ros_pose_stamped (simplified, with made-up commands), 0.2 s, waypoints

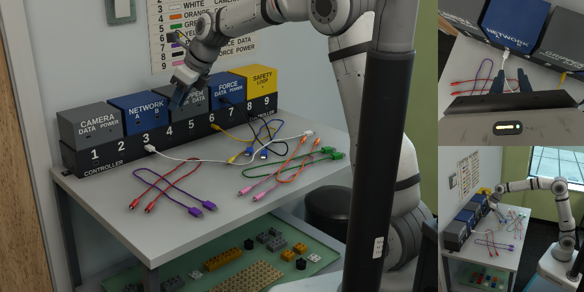R 608 263 161, 33 37 -87, 75 -66 0, 28. Camera -542 491 574, 87 -26 -42, -29 -96 -2
pose: {position: {x: 0.6083, y: 0.2631, z: 0.1608}, orientation: {x: -0.881, y: -0.398, z: -0.233, w: 0.104}}
gripper: {position: 0.0277}

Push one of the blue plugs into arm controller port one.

pose: {position: {x: 0.6008, y: 0.2417, z: 0.1616}, orientation: {x: -0.847, y: -0.470, z: -0.217, w: 0.119}}
